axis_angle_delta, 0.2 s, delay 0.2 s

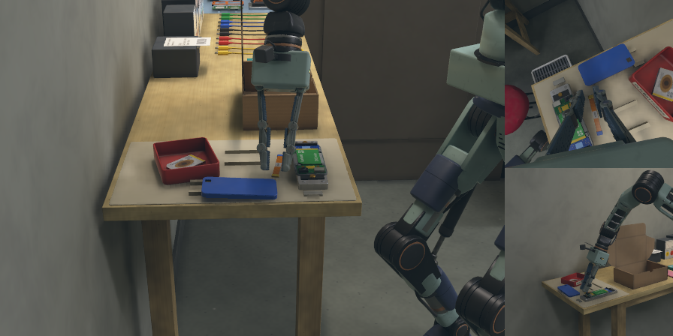R 615 10 35, 28 33 -90, 77 -64 0, 23. Camera 1170 873 524, -45 -77 -44, -86 51 -1

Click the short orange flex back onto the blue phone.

position: 0.1 -0.1 -1.1; rotation: 0.29 -0.43 0.85 0.3
